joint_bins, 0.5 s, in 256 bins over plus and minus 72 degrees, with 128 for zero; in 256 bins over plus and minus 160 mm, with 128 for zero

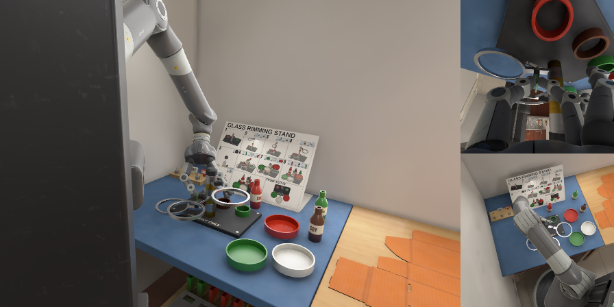R joints 18 58 -20 93 -14 75 44, 404 -276 88, -53 13 -84, -22 -98 -1, 0, tips 0 -13 176, 30 100 173, 0 10 178, -30 107 171. Torso joints 882. Base. Camera -484 -129 499, 92 -26 -29, -26 -96 5

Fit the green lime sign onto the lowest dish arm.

127 142 127 109 113 158 118 0 128 128 128 128 128 128 128 128 128 128 128 128 128 128 128 128
